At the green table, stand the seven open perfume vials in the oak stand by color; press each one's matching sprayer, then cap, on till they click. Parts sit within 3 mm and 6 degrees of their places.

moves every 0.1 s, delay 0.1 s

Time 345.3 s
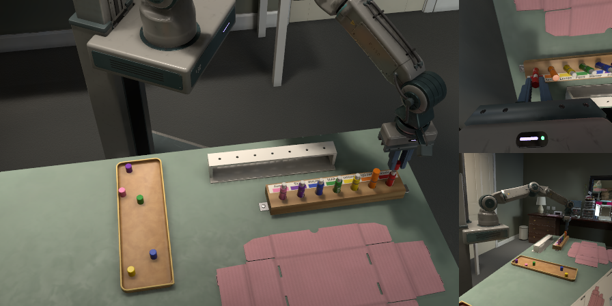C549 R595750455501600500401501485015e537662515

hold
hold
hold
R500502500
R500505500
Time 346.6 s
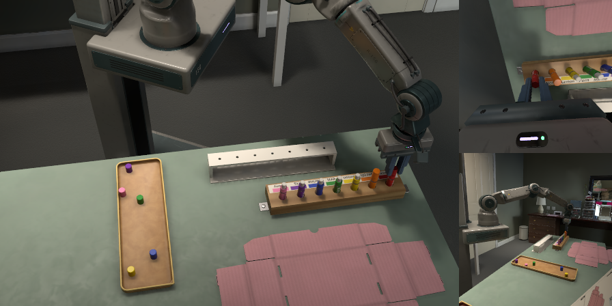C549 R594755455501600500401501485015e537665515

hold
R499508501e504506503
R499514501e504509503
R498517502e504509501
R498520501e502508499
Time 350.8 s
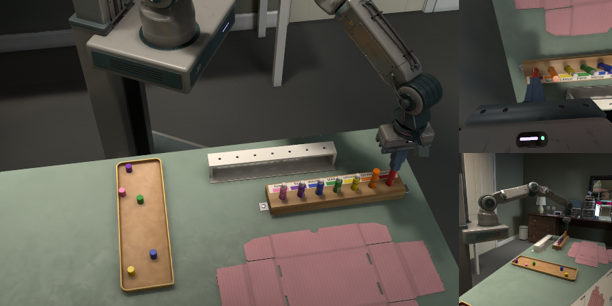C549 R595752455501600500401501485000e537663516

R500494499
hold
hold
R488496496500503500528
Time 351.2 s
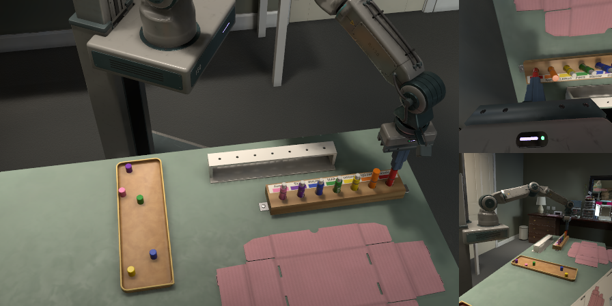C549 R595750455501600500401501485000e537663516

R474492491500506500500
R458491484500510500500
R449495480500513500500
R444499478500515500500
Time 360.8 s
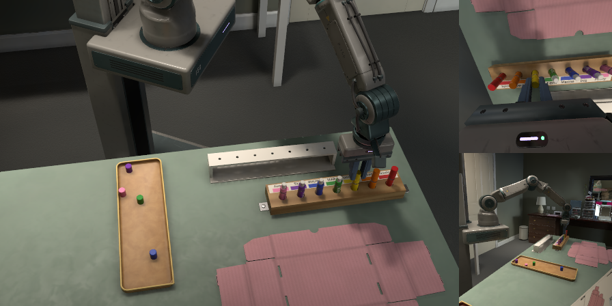C549 R572755451501600500401501485015e532651516

R499513502
R498516502
R498518502
R498517502
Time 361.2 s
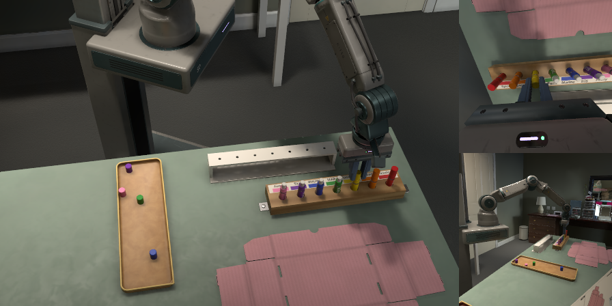C549 R572756451502600499401502485015e532651515

R497515502
R499508501
R500502499
R500501499
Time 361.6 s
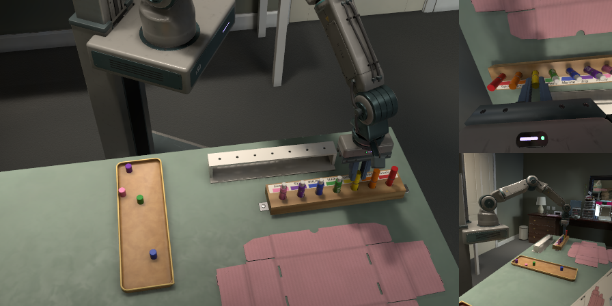C549 R572756451501600500401501485014e532651515

hold
R500500500
hold
hold
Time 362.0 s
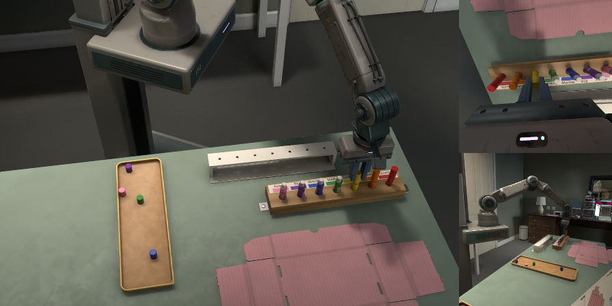C549 R572756451501600500401501485014e532651515

R500500500500500500514
hold
hold
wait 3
R500493500
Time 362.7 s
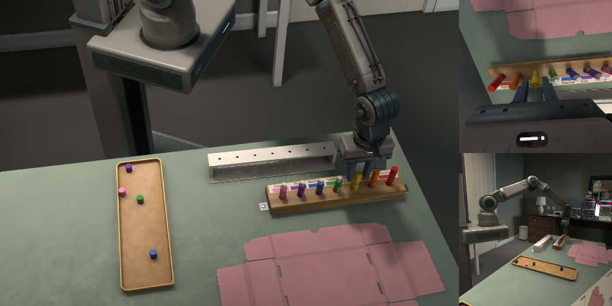C549 R572756451501600500401501485028e532651515

R499479500
R487472500
R466477499
R447488497
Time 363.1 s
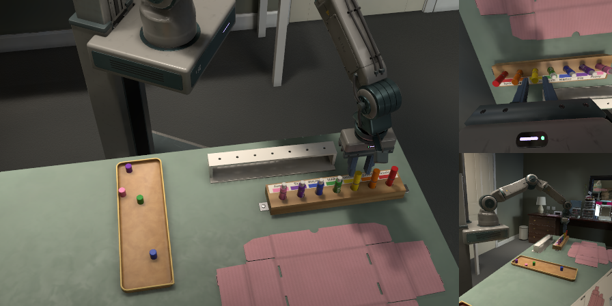C549 R569748451501600500401501485028e528644517

R440495496
R438499497
R439500498
R439500498
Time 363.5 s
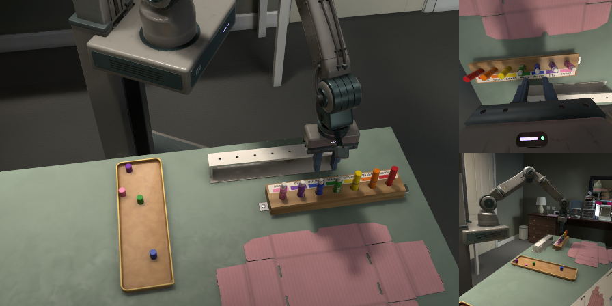C549 R546746450501600500401501485028e518633515

R439500497500500501500e478483494
R439500497
R439500497
R439500497
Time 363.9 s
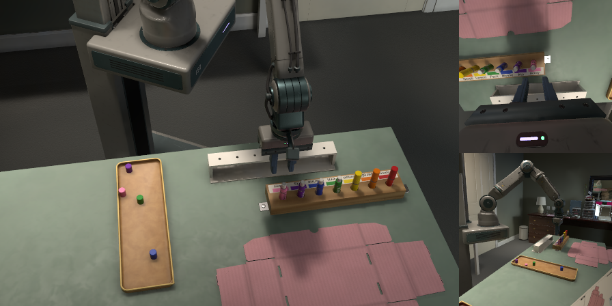C549 R521746449500600500401500485028e508626512

R439500497
R440500497
R440500497
R439500498
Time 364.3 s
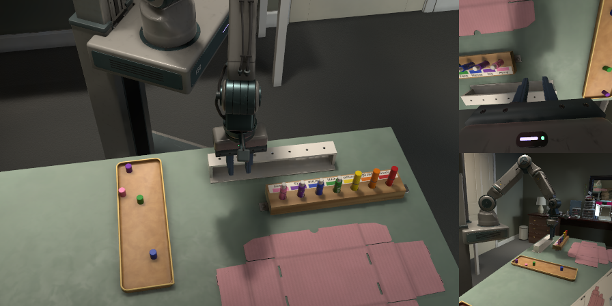C549 R497746448500600500401500485028e496622507

R439500498
R439500497
R439501497
R440502497
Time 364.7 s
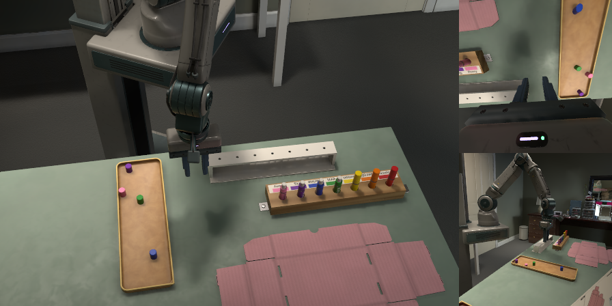C549 R472746447500600500401500485028e483620502

R440505497
R446516497
R456532498
R472542499
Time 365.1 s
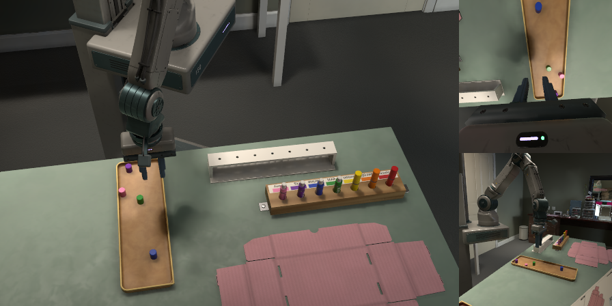C549 R449751446500600500401500485028e471623494

R485541500e488525474
R495529500
R499514500
hold
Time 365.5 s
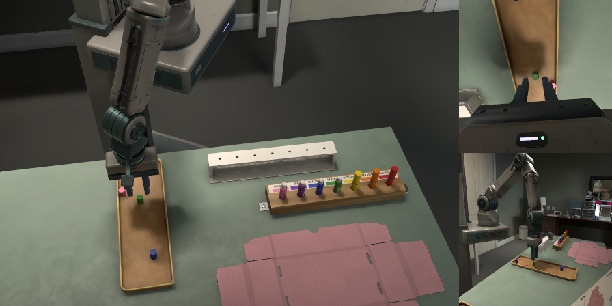C549 R443765446500600500401500485028e467631486

hold
hold
R501500500
hold
hold
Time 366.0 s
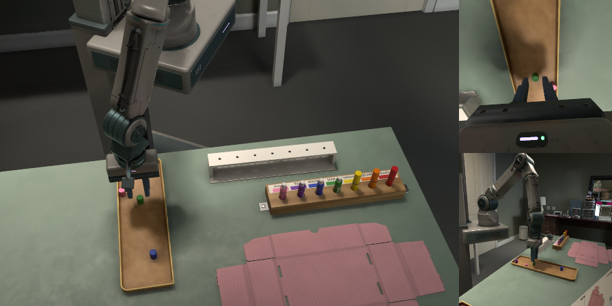C549 R443765446500600500401500485028e467631486

R500510500
R500519501
R500520501
R500512500
R500505500
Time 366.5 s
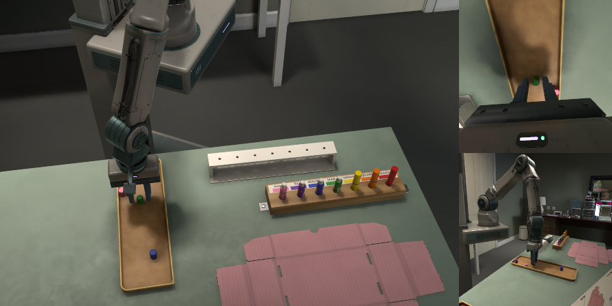C549 R443772446499600500401500485028e466635483

hold
hold
R500500500500500500472
hold
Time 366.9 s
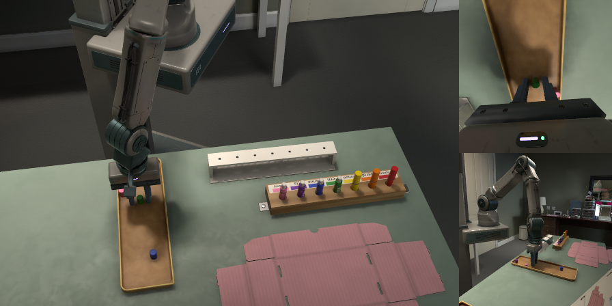C549 R443772446500600500401500485028e465636482

hold
hold
R500497500
R501486500
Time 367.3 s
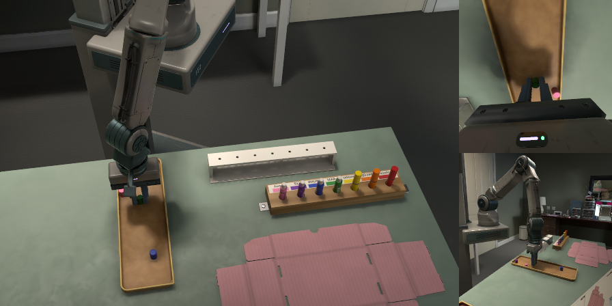C549 R443771446500600500401500485015e466635482

R504472501
R513459501
R522454501
R536460501
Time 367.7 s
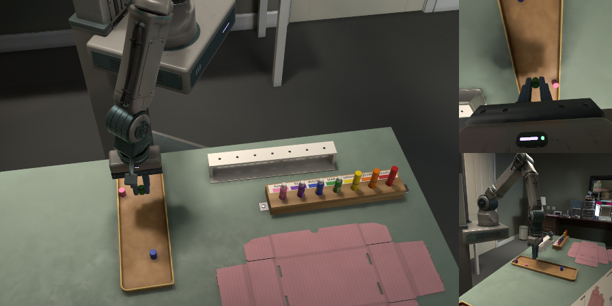C549 R448757446500600500401500485015e471626491

R547471502
R555483502500500500500
R558492502
R559498502
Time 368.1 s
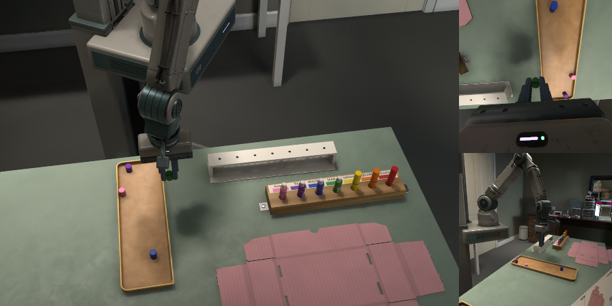C549 R472749447500600500401500486015e483621500

R559500502e534505513
R559501502
R559500502
R559500502
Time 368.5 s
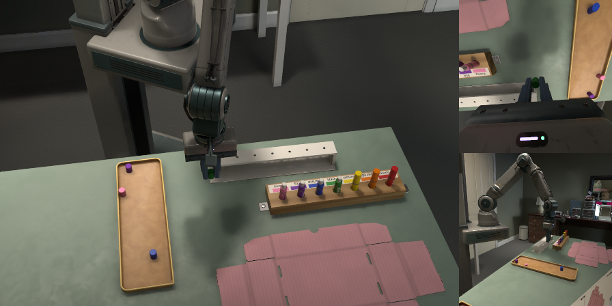C549 R492749447500600500401500486015e497624505

R559500502
R559500502
R559500502
R559500502
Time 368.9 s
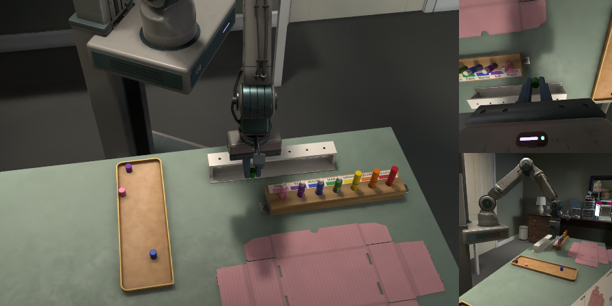C549 R516749448500600500401500485015e508628510

R558500502
R559500502
R559500502
R559500502
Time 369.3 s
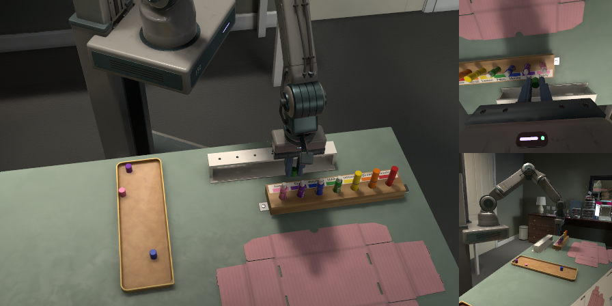C549 R540749449500600500401500485015e518634514

R556501501
R548502501e521521505
R537502501e516518504
R521501501
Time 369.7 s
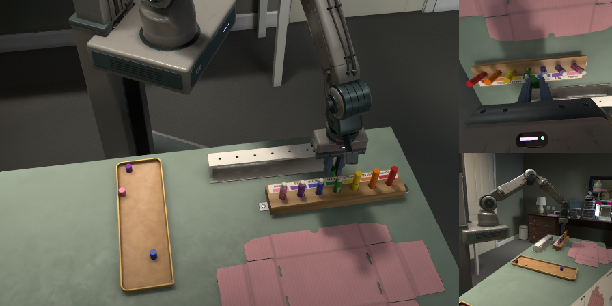C549 R560750449500600500401500485015e527643516

hold
hold
hold
hold
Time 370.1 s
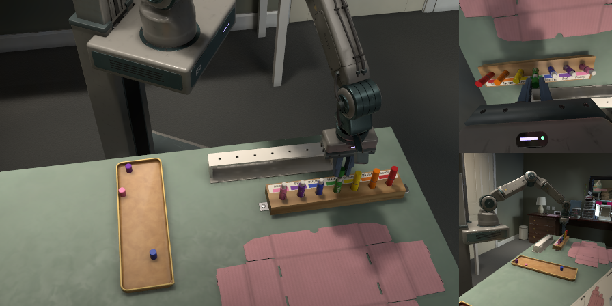C549 R562750450500600499401500485015e527643516

R499503500
R499506499
R499508499
R500509500
R500508501
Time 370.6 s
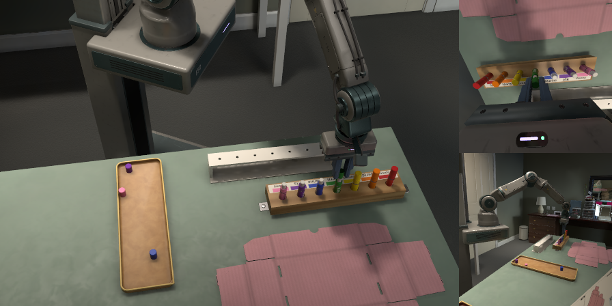C549 R562752449500600500401500485015e528645515

R500508501
R499506500
R499505500
hold
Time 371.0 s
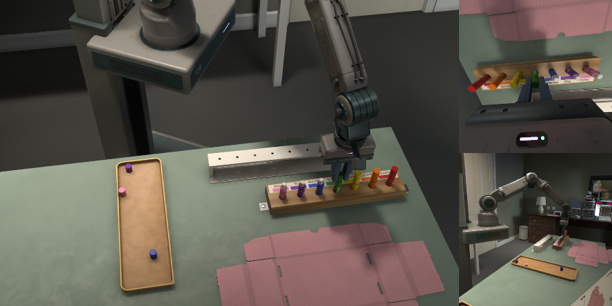C549 R561755449500600499401500485015e528646515

hold
R499508501
R499514502
R498517502
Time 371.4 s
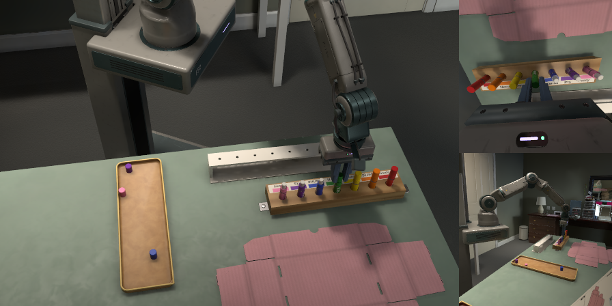C549 R561755449501600499401501485015e528646514

R498519502
hold
R498512502
R500506501
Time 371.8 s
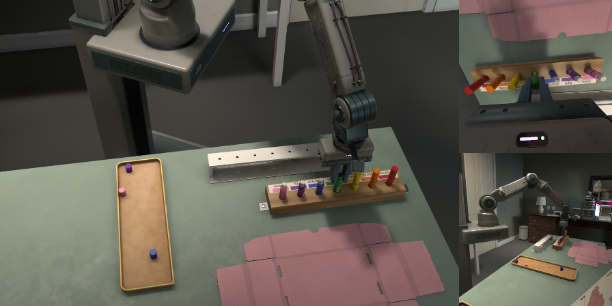C549 R561757450501600499401501485015e528647514

R501500499
R501499499
hold
R500499500
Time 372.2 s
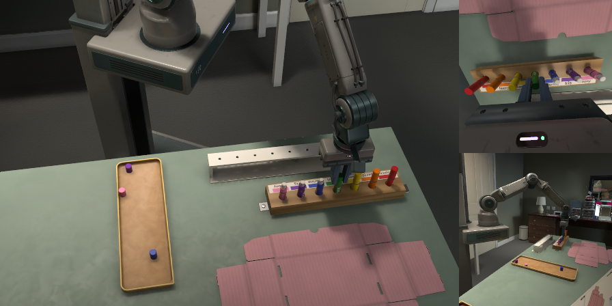C549 R561757449500600499401500485015e528647514

hold
hold
R500500500500500500513
hold
hold
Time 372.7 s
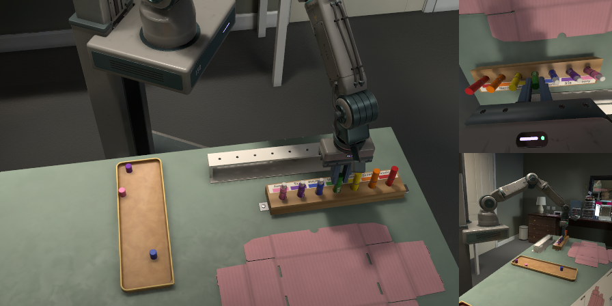C549 R561757449500600500401500485028e528647514

hold
R500499500
R500490500
R499476500
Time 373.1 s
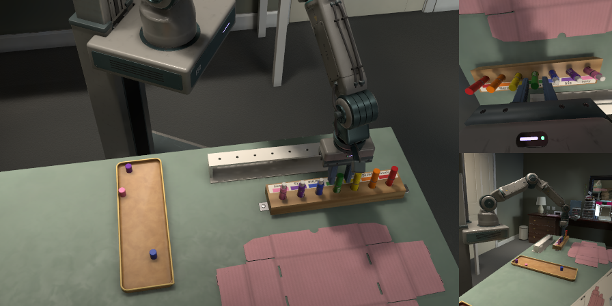C549 R561756449500600500401500485028e528646514

R485472495
R465479487
R449490480
R444496477
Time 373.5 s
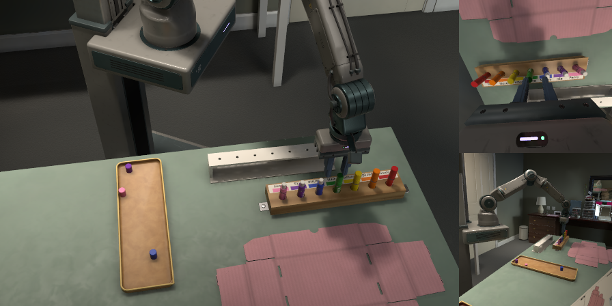C549 R550747445500600499401500485028e522639513

R444499478
R444500478
R444501478e480494483
R445500479
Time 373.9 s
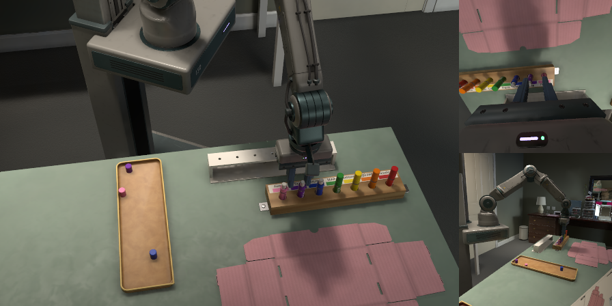C549 R530747437500600500401500485028e512635506

R445500479
R445500479
R444500478
R444500478
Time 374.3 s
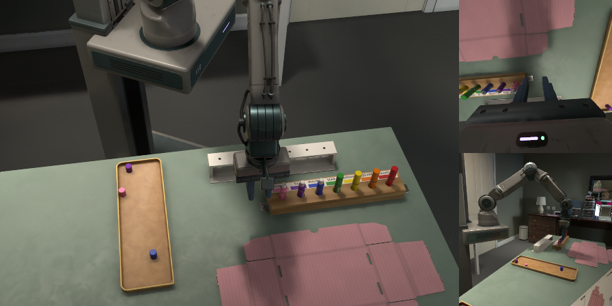C549 R508747429500600500401500485028e502634498

R444500478
R444500478
R444500479
R444500479
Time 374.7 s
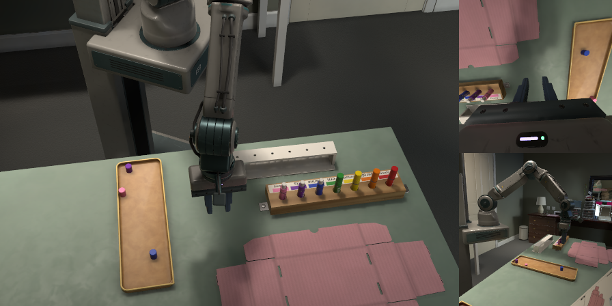C549 R486747420500600500401500485028e491635490

R445503479
R446507478
R453520481
R462535485
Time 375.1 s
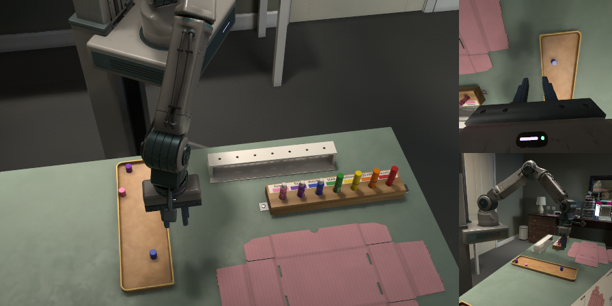C549 R464749412500600500401500485028e479641481

R477542491
R489538496e495525486
R497524499e501517492
R500511500
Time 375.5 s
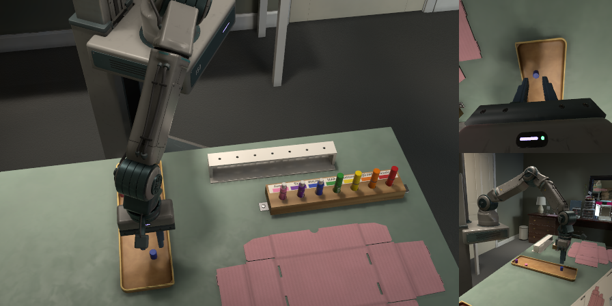C549 R455764408500600500401500485028e476651475

hold
hold
R500500501
hold
hold
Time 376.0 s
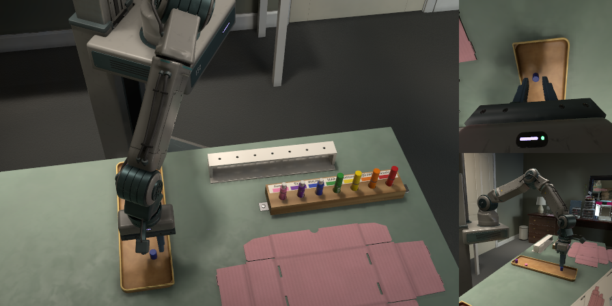C549 R455765408500600500401500485028e476652475

hold
R500510500
R500519500
R500520501
R500512500
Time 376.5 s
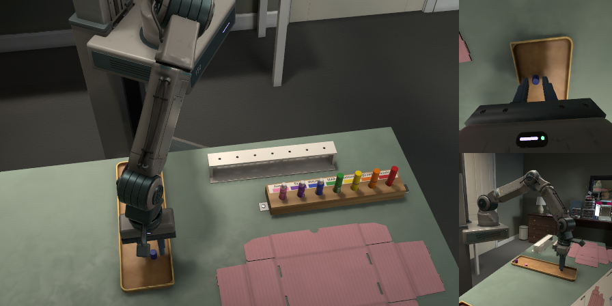C549 R455771409500600500401500485028e476655473

hold
R499502500
hold
R500500500500500500472
